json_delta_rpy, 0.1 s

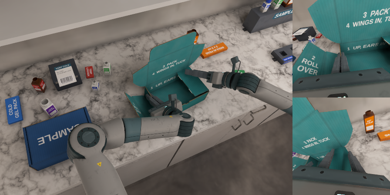R 773 -179 86, 74 47 -48, 17 -82 -55, 58. L 719 47 51, 84 17 -52, 20 -98 0, 2. Base. Camera 268 257 872, 47 -20 -86, -31 -95 5

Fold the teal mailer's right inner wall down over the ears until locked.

{"right": {"position": {"x": 0.0, "y": 2.4, "z": -2.9}, "rotation": {"roll": -3.9, "pitch": -0.9, "yaw": 0.1}}, "left": {"grip": 0.00}}
